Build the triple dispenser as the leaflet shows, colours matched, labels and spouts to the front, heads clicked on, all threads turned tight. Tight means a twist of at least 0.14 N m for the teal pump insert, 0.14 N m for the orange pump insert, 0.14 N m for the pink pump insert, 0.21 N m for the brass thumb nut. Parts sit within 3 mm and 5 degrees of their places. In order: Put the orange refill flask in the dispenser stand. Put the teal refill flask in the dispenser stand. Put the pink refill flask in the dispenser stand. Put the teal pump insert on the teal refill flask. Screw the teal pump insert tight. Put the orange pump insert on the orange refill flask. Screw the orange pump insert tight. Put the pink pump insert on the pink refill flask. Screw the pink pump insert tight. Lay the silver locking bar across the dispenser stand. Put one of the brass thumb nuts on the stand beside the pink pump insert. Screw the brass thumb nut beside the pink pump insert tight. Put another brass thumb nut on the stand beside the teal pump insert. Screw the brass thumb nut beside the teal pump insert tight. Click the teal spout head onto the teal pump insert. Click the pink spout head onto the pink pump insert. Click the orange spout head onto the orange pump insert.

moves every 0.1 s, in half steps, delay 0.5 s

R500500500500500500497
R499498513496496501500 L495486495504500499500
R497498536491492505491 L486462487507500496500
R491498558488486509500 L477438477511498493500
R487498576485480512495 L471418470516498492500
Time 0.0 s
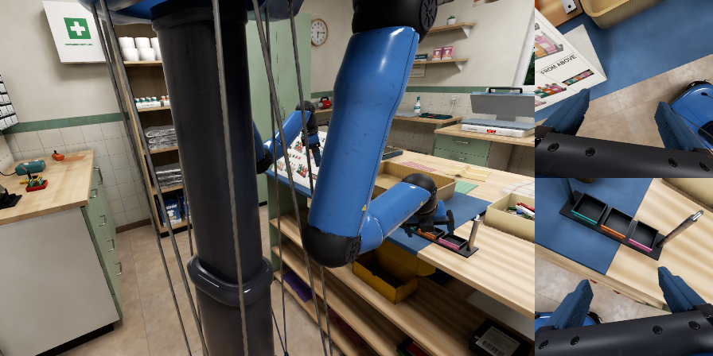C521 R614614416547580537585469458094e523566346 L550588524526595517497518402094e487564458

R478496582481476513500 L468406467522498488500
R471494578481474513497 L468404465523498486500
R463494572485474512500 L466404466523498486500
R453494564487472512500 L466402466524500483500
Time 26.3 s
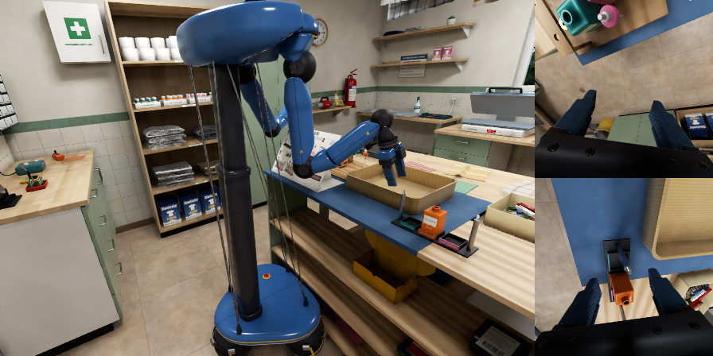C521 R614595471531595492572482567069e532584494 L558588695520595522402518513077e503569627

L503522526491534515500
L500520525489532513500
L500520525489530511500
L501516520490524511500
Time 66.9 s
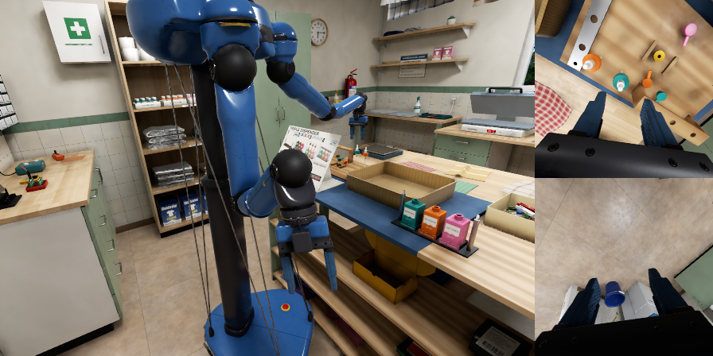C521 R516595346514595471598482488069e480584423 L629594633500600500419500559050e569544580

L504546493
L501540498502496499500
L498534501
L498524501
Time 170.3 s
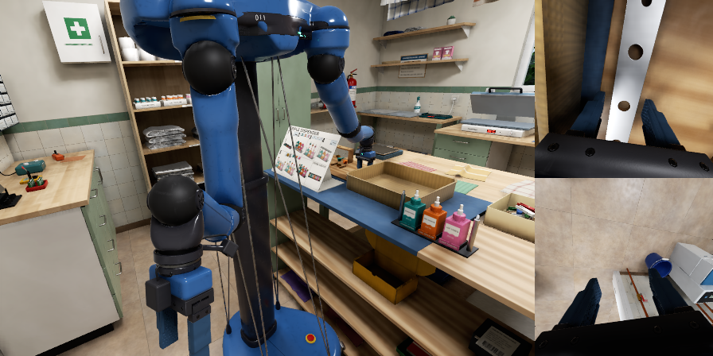C521 R462595317498595468580482443069e467584402 L630635597501600500446500584048e585555534

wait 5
L501498502
hold
hold
hold
L499476498502498499500
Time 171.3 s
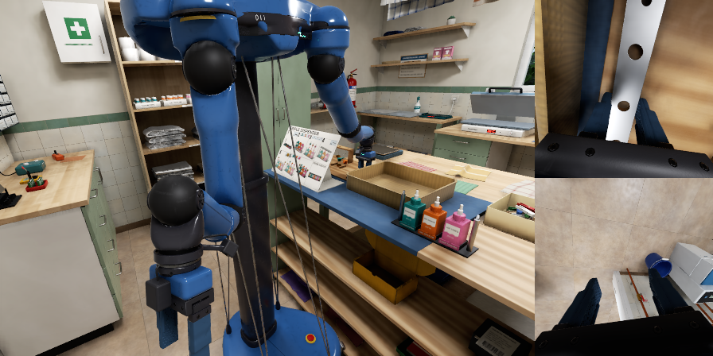C521 R462595317498595468580482443069e467584402 L630636597501600500446500584035e585555534

L501450496
L505426488505496495500
L509408481510494491500
L512400474511492489500
L515398471513490486500
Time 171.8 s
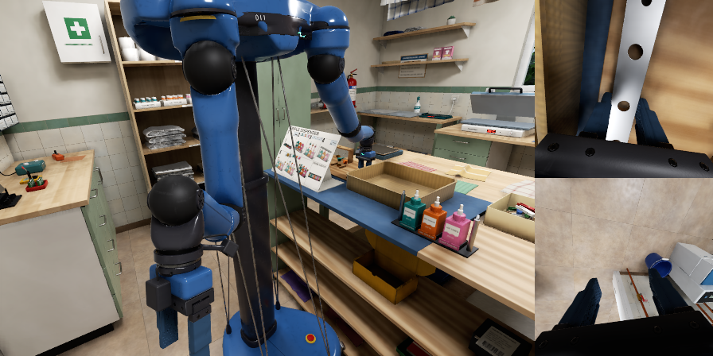C521 R462595317498595468580482443069e467584402 L630635597501600500446500584035e585556533

L517398469513490486500
L518400468511490487500
L521406461510488485500
L524410450508486483500
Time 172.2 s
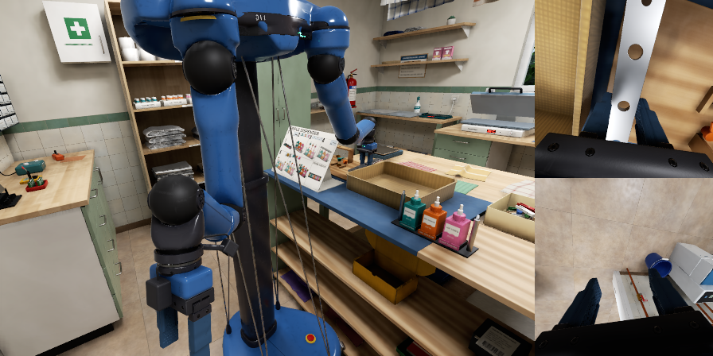C521 R462595317498595468580482443069e467584402 L632618594506600506442498582035e581564525

L529422436504482482500
L534432425501478481500
L535448414497476482500
L539462407493476481500
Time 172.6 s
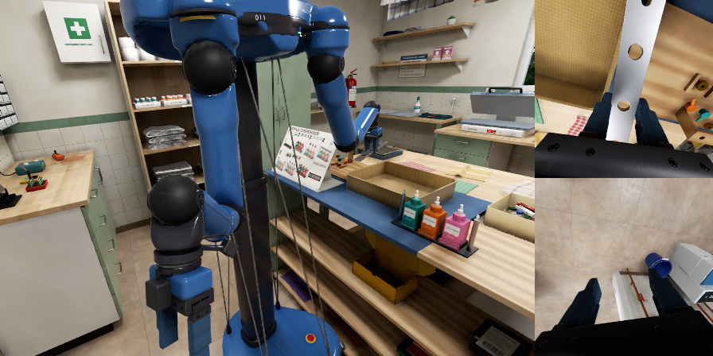C521 R462595317498595468580482443069e467584402 L635595587516597517436497577035e579568519

L540478402489476482500
L542488402487474481500
L542496400485474481500
L541498398483476484500
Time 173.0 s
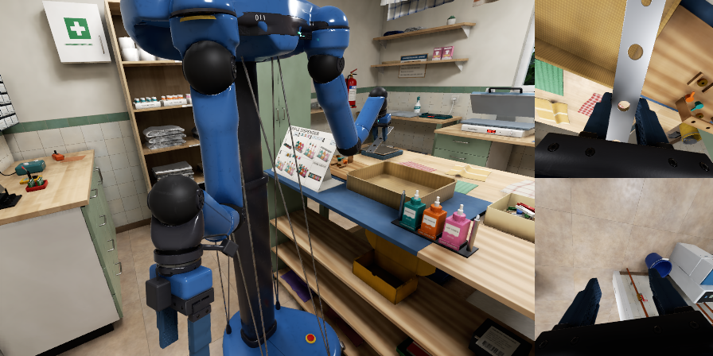C521 R462595317498595468580482443069e467584402 L641579572526594523425505566035e581571512

L541498398482476486500
L539498398482476486500
L539500398482474486500
L539500398480474489500
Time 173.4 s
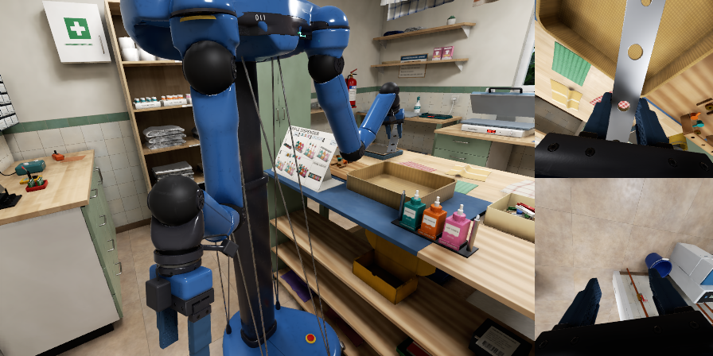C521 R462595317498595468580482443069e467584402 L650575551534591521415520549035e581574502

L537498399480476493500
L537498399480476495500
L537498399480476495500
L537498399479476497500
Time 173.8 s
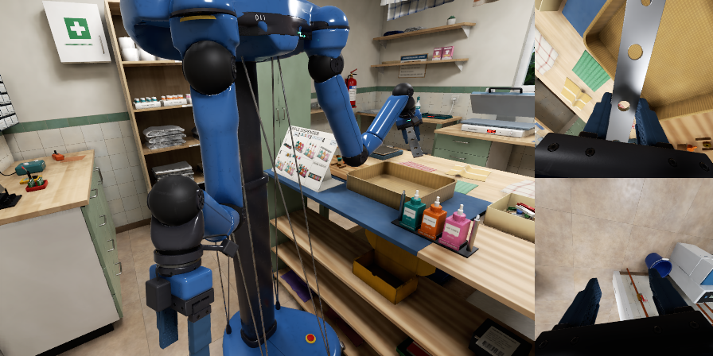C521 R462595317498595468580482443069e467584402 L659575528541590517411535529035e581576493

L535498400478476502500
L535500400478476504500
L535500400478474504500
L535500400478474504500
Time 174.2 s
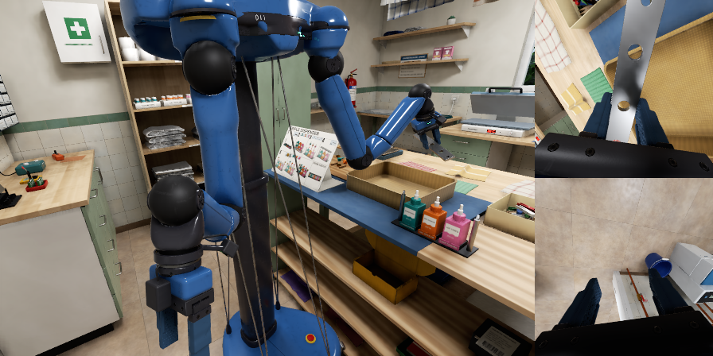C521 R462595317498595468580482443069e467584402 L667575506542590512409542505035e585576486

L535502400479474506500
L533504400482474509500
L531510401485474512500
L532518402486474516500
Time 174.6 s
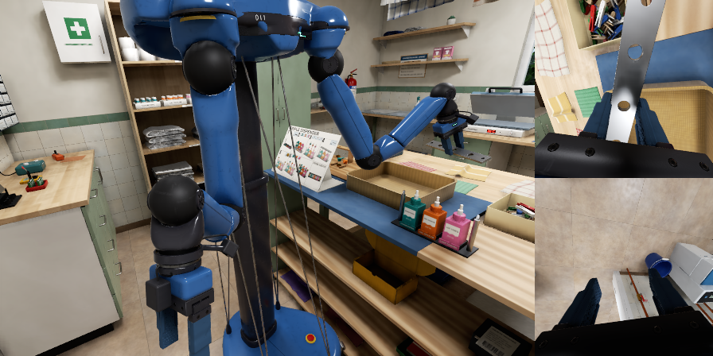C521 R462595317498595468580482443069e467584402 L675575483539592505410540480035e592572479

L530526409489474522500
L527532414492476525500
L523536422497478526500
L519540431501480527500
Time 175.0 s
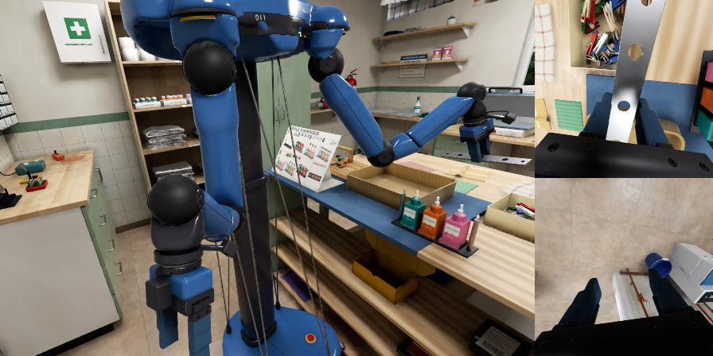C521 R462595317498595468580482443069e467584402 L683577461533594499415529457035e600566470

L513536449502484522500
L508526467502488516500
L505512486501494510500
hold
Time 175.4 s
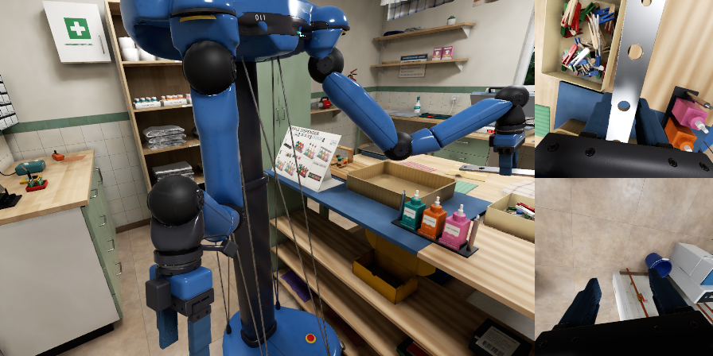C521 R462595317498595468580482443069e467584402 L689583441516599498421512439035e611556461

hold
hold
L498498501
hold
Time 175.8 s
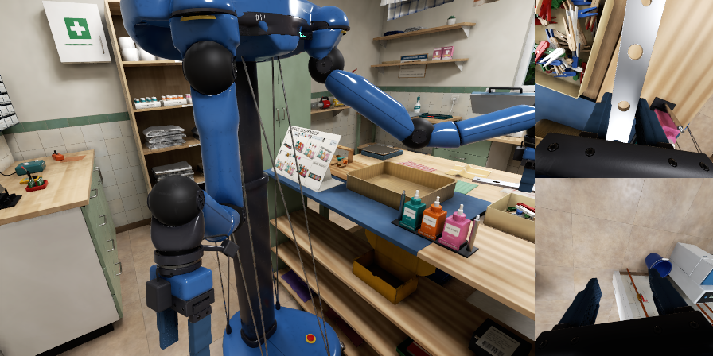C521 R462595317498595468580482443069e467584402 L692591430501600501428501431035e617545455

B497500499
L500498500 B489501495
B477502490
B465502485
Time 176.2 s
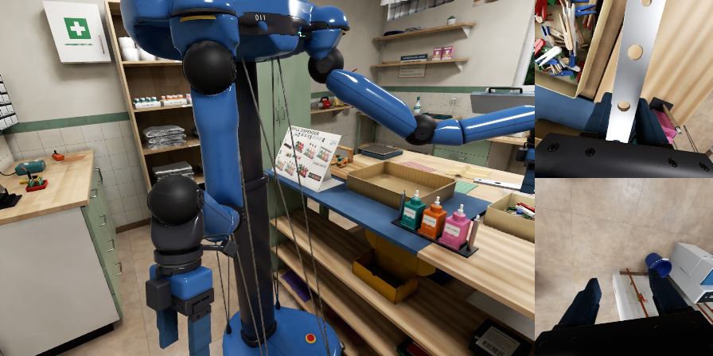C521 R462595317498595468580482443069e467584402 L692591431500600500428500431035e618545456

B454503481
B446504478
B441504475
B439504473
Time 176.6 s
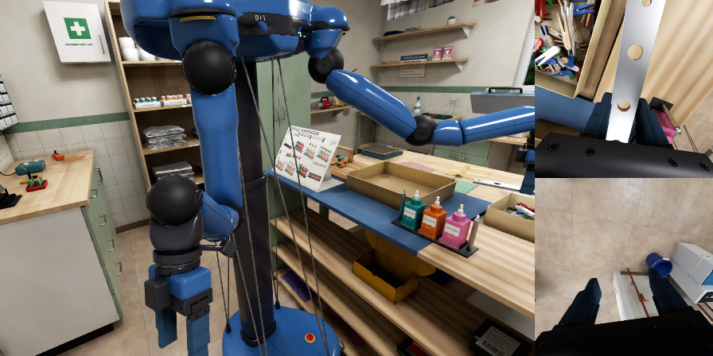C521 R460596319497595468579483442069e463584406 L691592430499600501427500432035e615545457

B438505473
B440505474
B444505476
B451504479
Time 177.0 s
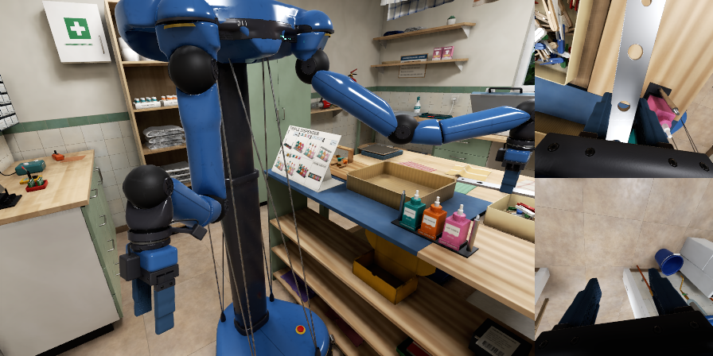C521 R437595339496595468576482437069e446584426 L675591436500600500423500436035e600545467

B459503483
B469502487
B481501492
hold
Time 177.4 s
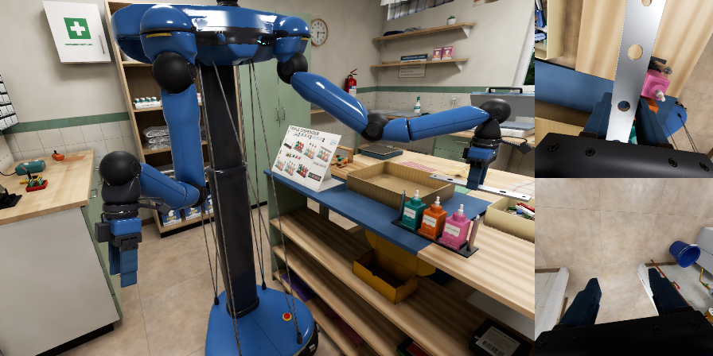C521 R411595365493595469570482431069e427584452 L656591442500600500418500443035e584545480

hold
hold
hold
hold
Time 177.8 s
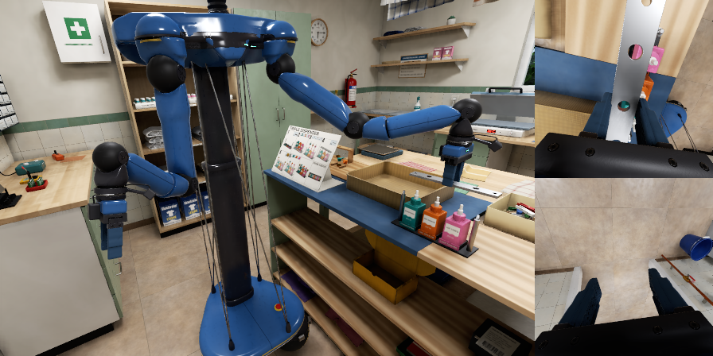C521 R396595384492595468567482428069e418584466 L644590449500600500415500447035e576545488

hold
hold
hold
hold
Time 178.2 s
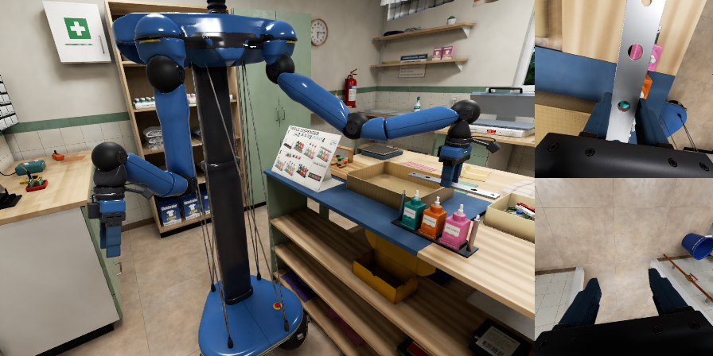C521 R397595383491595469567482428069e418584465 L645592447500600501415500447035e577545487

hold
L495520505
L489534513
L491526513
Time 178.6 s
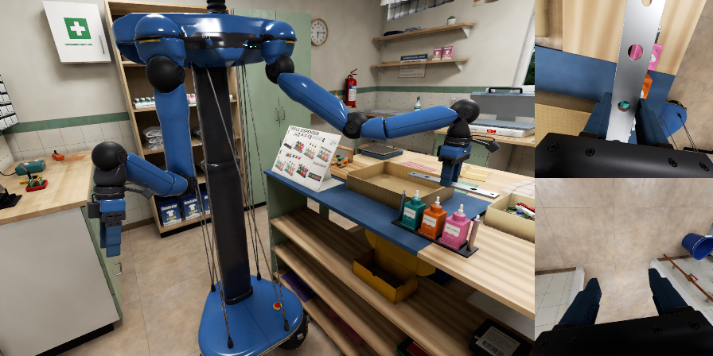C521 R396595384492595469567482428069e418584466 L644591448500600500415500447035e576545488

hold
hold
hold
hold
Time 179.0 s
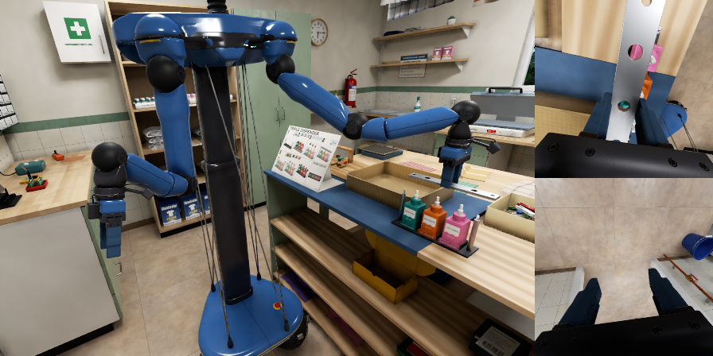C521 R396595383491595469567482428069e418584466 L644594448500600501415500447035e575548489

hold
L496498501
hold
hold
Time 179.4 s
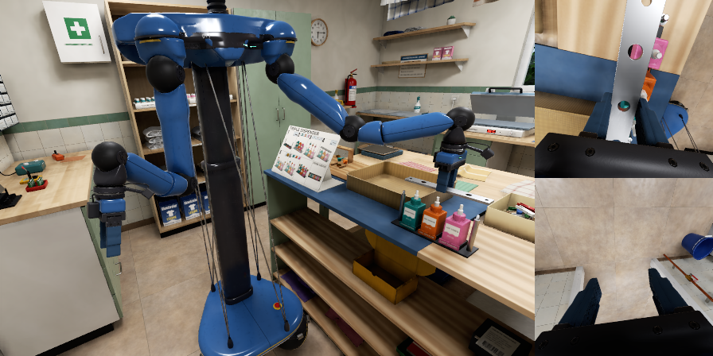C521 R396595383492595469567482428069e418584466 L643596450500600500415500447035e575548489

hold
L487502491
L473506482
L468508480
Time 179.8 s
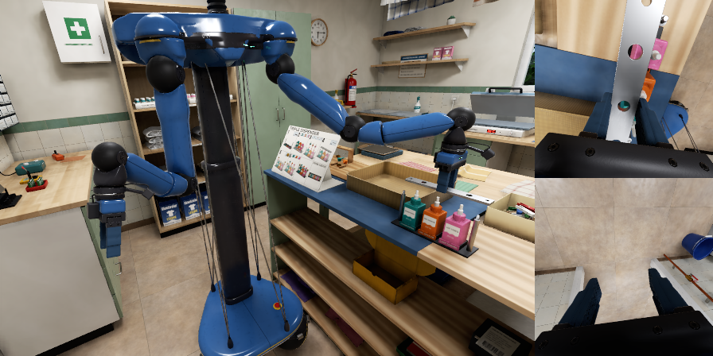C521 R396595383492595469567482428069e418584466 L643597450500600500415500447035e574549489

L471508483500502500500
L481514491
L493520498
L500522500
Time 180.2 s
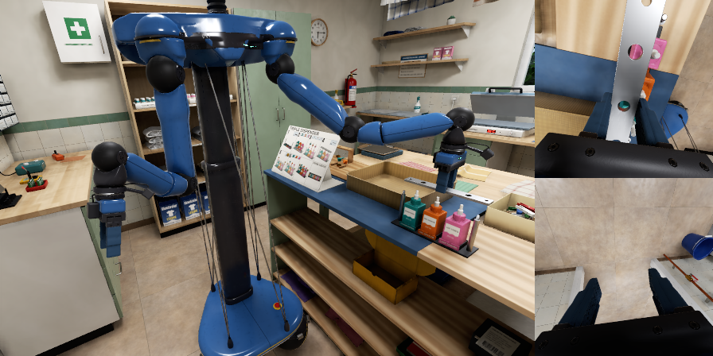C521 R396595383492595469567482428069e418584466 L641597448500600500415500447035e572551489

L502518499
L501514502
L498510501
L498510501
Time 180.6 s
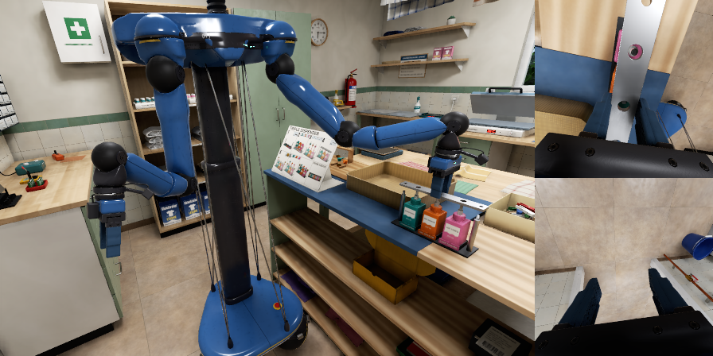C521 R396595383492595469567482428069e418584466 L636600445500600500415500448035e570553488

L500510500
L500510500
L500508500
L500506500
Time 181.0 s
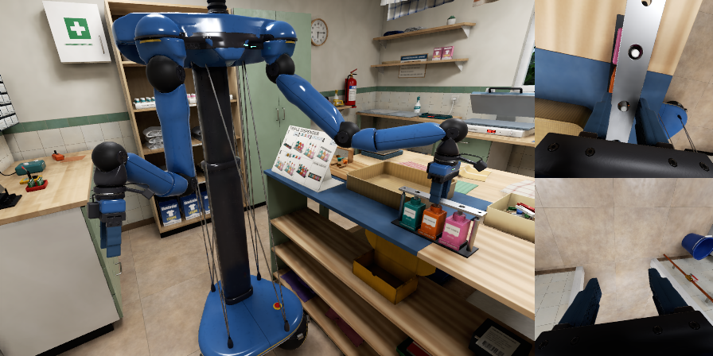C521 R396595383492595469567482428069e418584466 L636605445500600500415500448035e569554488

L500504500
hold
hold
L498500501499500498513
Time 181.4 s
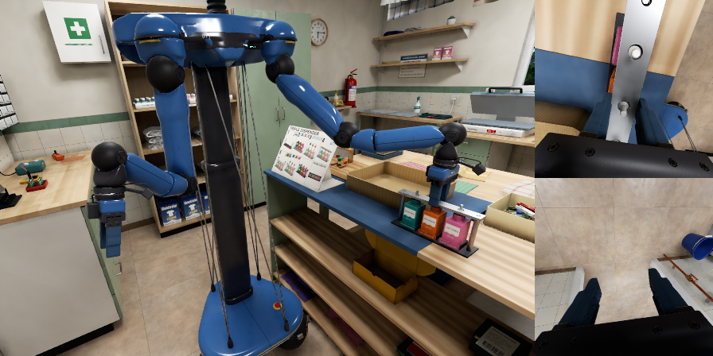C521 R396595383492595469567482428069e418584466 L636607445500600500415500448035e569554488

hold
hold
L500500500498500501500
hold
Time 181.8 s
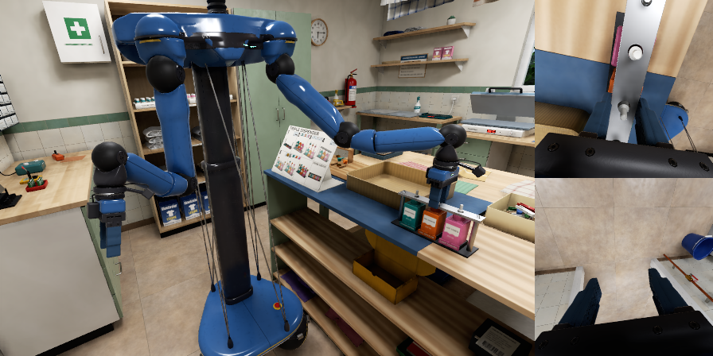C521 R396595383492595469567482428069e418584466 L636608445500600501415500448035e569554488

hold
hold
hold
hold
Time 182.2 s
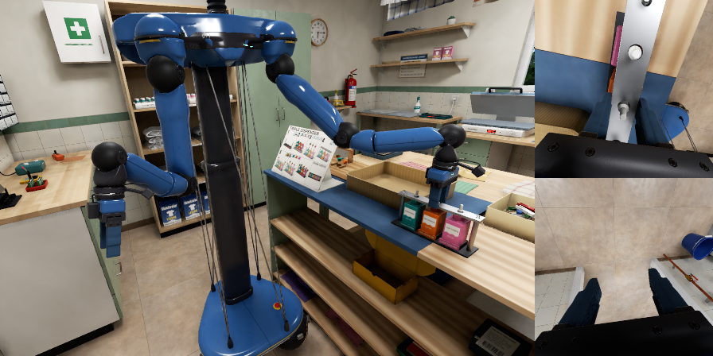C521 R396595383492595469567482428069e418584466 L636608445500600501415501448035e569554488

hold
L501496502
L499478502499498498500
L497456503497498497500
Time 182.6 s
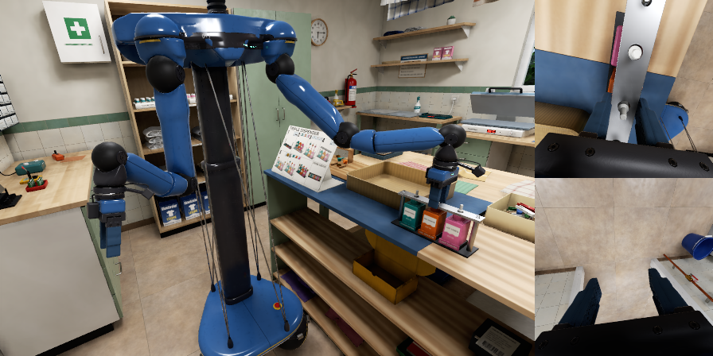C521 R396595383492595469567482428069e418584466 L636608445500600500415500448047e569554488

L488436507493498488500
L479422514487496481500
L474416517483494476500
L470414518481492474497
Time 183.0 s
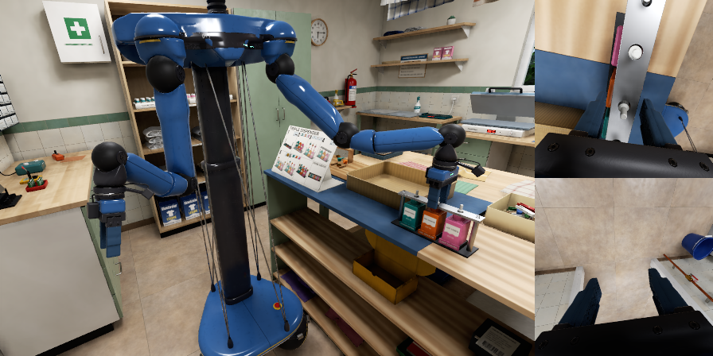C521 R396595383492595469567482428069e418584466 L636606445501600500415501447048e569554489

L470412518480492472500
L472412518480492472500
L472414518481494474500
L472414518479494475500
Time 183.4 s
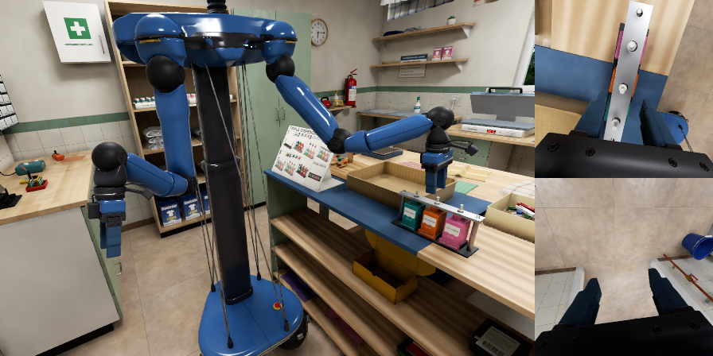C521 R396595383492595469567482428069e418584466 L632590448515599491417507444048e562563493

L475426515482494478500
L481446513487496483500
L489470507494498491500
hold
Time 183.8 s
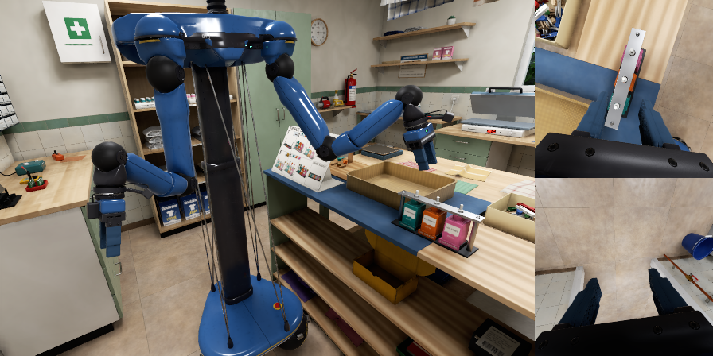C521 R396595383492595469567482428069e418584466 L626571452536591477423515438045e554569498

hold
L502500499
hold
hold
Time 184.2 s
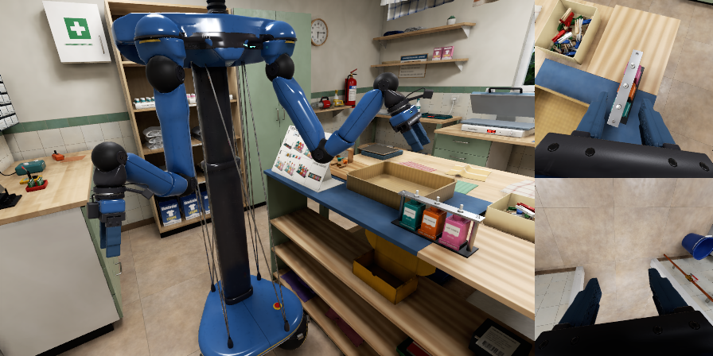C521 R396595383492595469567482428069e418584466 L621558455548582469427518434045e551572500

B498500500
B494499500
B487498500
B480497500
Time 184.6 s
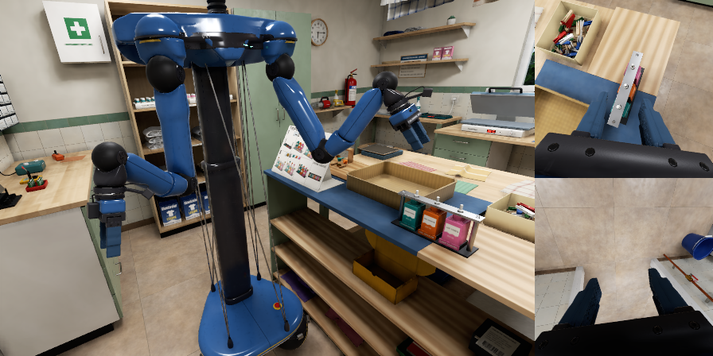C521 R396595383492595469567482428069e418584466 L622558454548583470427518434045e551571500

B472495499
B465494499
B459493500
B454493500
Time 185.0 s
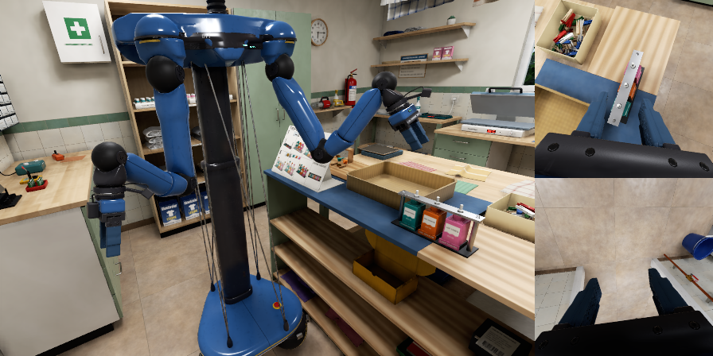C521 R395595385491595469567483428069e417584468 L620559456547583470427518434045e549571502

B450492499
B445491499
B440490499
B436490499
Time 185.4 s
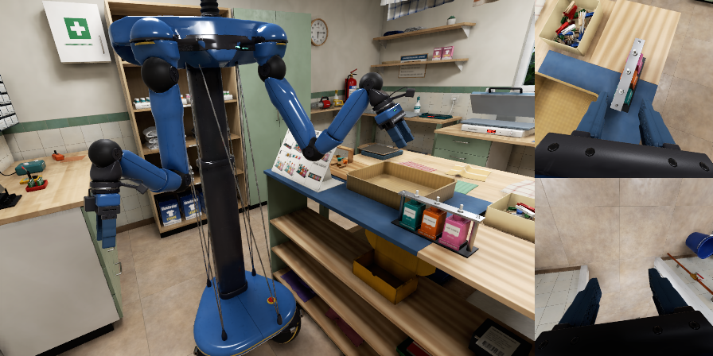C521 R385595397491595469567482427069e407584479 L610558468547583470427518434045e540571514

B434489499
B432489499
B431489499
B430489499
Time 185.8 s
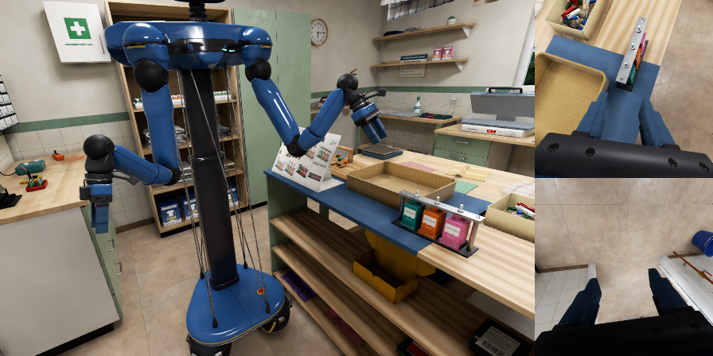C521 R369595416491595469566482427069e391584498 L594559486547583470427518434045e524571532

B430489500
B431489500
B434489499
B437489499
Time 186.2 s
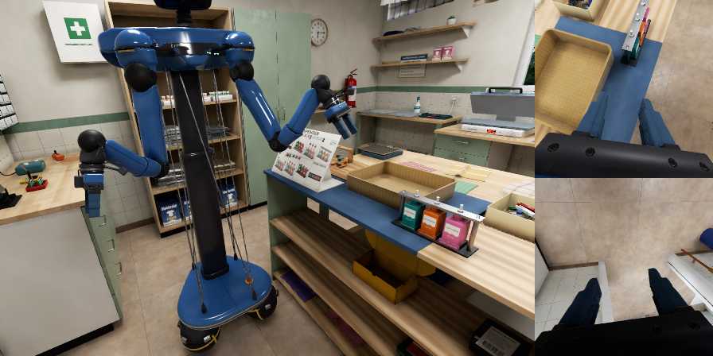C521 R348595440491595469566482427069e371584522 L574558509547582469427518434045e504571555

B439490499
B443491499
B448492499
B454492500
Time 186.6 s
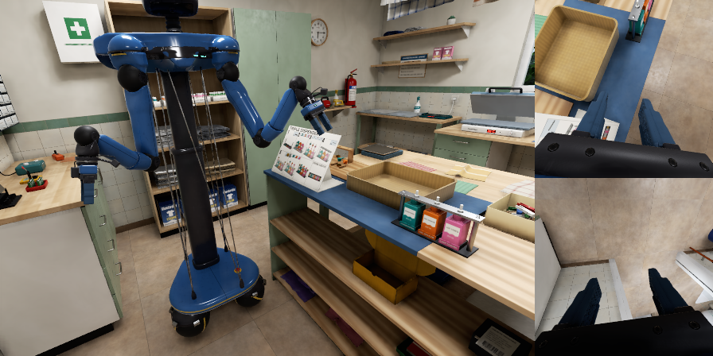C521 R328595464491595469566482427069e352584546 L554558533547582469426518435045e484571579

B459493500
L503502495500500500500 B465495499
B472496499
B479496500
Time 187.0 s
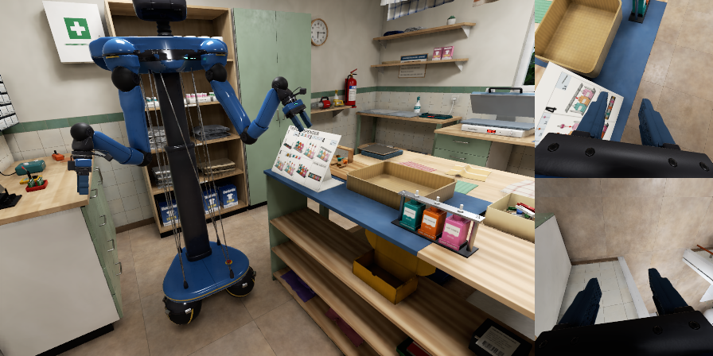C521 R311595484491595469566482427069e335584566 L537558553547582469426518435045e468571599

B486497500
B493499500
B497502500
L503502497 B498506500
